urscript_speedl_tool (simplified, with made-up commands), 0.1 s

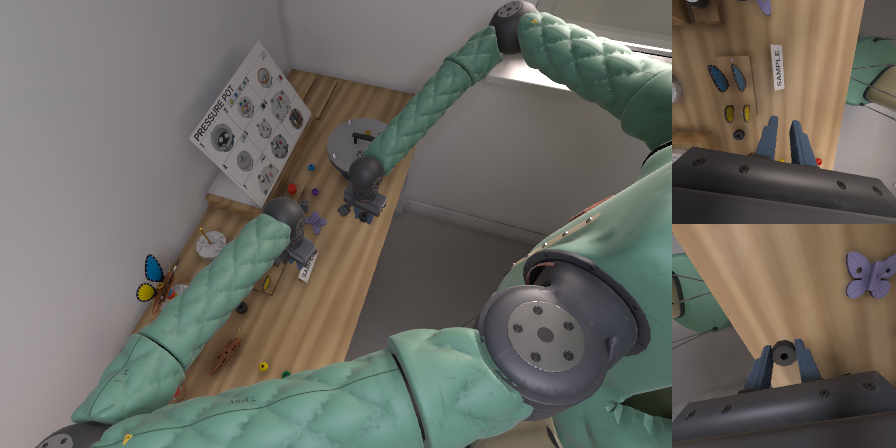R 42 1013 613, 0 100 0, -86 0 51, 30. L -135 893 416, 0 100 0, 82 0 -57, 18. Base. Camera 1073, -4 86 50, 100 4 0

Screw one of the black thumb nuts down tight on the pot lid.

right: speedl(in_tool([-0.093, 0.004, -0.236, -0.01, 0.00, -1.10]), a=5)
right: rq_move(255)
left: speedl(in_tool([-0.003, 0.000, 0.000, 0.00, 0.00, 0.00]), a=5)
left: rq_move(213)
set_base([0.000, 0.000, 0.00])
